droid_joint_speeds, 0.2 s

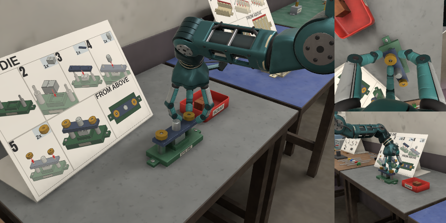R joints -19 10 78 -36 -68 -114, 469 72 76, 0 0 -100, -78 63 0, 41, tips 0 -29 152, 25 14 153, -25 15 152. Torso joints 828. Base. Camera -129 558 549, 70 -49 -52, -57 -82 0

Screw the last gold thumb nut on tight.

[-0.02, 0.01, -0.02, -0.02, -0.03, 0.03, 0.78, 0.000, 0.030, 0.000, -0.037, -0.020, -0.001, 0.027, -0.015, -0.001, 0.000, 0.000, 0.000, 0.00]
